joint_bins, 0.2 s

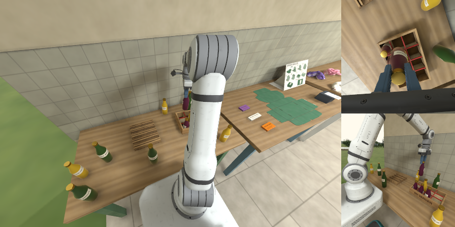R joints 24 20 95 0 65 -91, 536 -215 323, 0 1 -100, 91 -40 0, 24. Torso joints 536. Base. Camera -1 119 769, 65 -27 -71, -39 -92 0

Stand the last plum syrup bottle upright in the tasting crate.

147 130 124 128 131 109 33 128 128 128 128
